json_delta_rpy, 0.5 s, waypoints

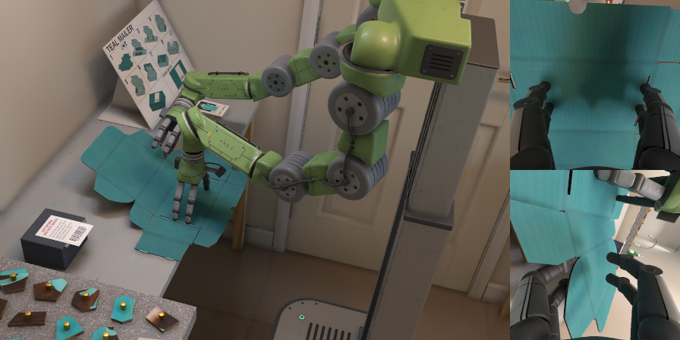R 632 -77 64, 11 91 -41, -29 42 86, 43, tips 18 -34 147, 18 25 145, -18 25 145, -18 -28 145. L 490 46 15, 1 0 -100, 1 100 0, 126, tips 18 74 147, 18 -74 147, -18 -74 146, -18 75 147. Base. Camera 62 1290 1135, 16 -78 -61, -96 -26 7

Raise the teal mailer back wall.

{"right": {"position": {"x": -21.7, "y": 3.4, "z": 15.7}, "rotation": {"roll": -5.3, "pitch": -8.5, "yaw": 8.3}, "grip": 0.25, "thumb": {"thumb_x": 0.0, "thumb_y": 5.9, "thumb_z": -0.4}, "index": {"index_x": 0.0, "index_y": 3.3, "index_z": 0.9}, "middle": {"middle_x": 0.0, "middle_y": 3.9, "middle_z": 0.9}, "ring": {"ring_x": 0.0, "ring_y": 0.2, "ring_z": 0.9}}, "left": {"position": {"x": -2.8, "y": 1.7, "z": -12.4}, "rotation": {"roll": 0.0, "pitch": 0.4, "yaw": 0.1}, "grip": 0.93, "thumb": {"thumb_x": -1.3, "thumb_y": -3.0, "thumb_z": 1.4}, "index": {"index_x": 0.0, "index_y": 3.4, "index_z": 0.9}, "middle": {"middle_x": 0.0, "middle_y": 3.4, "middle_z": 1.3}, "ring": {"ring_x": 0.0, "ring_y": -6.0, "ring_z": 1.0}}, "base": {"forward": -0.1, "left": -0.1, "turn_left": 0.0}}
